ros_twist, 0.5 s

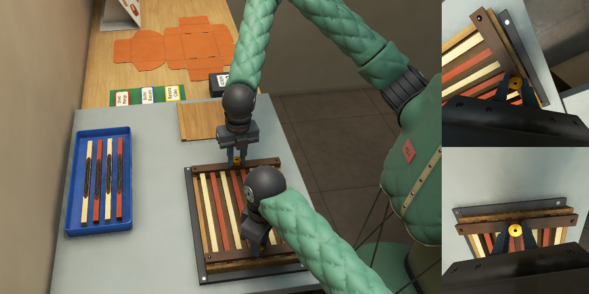R 644 -120 62, 0 0 -100, -99 -10 0, 25. L 653 184 62, 0 0 -100, 68 73 0, 25. Camera 865 814 966, -14 -73 -67, -98 18 0

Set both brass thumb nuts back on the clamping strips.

right_twist: {linear: {x: 0.000, y: 0.001, z: 0.000}, angular: {x: 0.01, y: 0.00, z: 0.03}}
right_gripper: {position: 0.040}
left_twist: {linear: {x: 0.000, y: 0.001, z: 0.000}, angular: {x: 0.00, y: 0.00, z: 0.01}}
left_gripper: {position: 0.035}
